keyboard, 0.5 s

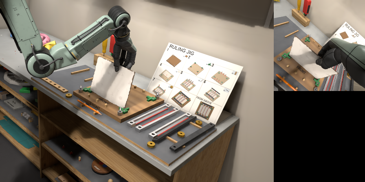R -31 451 1196, -15 99 -9, 51 15 85, 0, tips 20 50 147, 26 68 148, 5 64 149, -16 62 144. Base. Camera 1406, 5 42 91, 99 -12 0

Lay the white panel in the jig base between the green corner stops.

> d20 f12 w18 k2 j1 thumb 1 -23 10 index 0 15 6 middle -1 10 5 ring 0 2 0
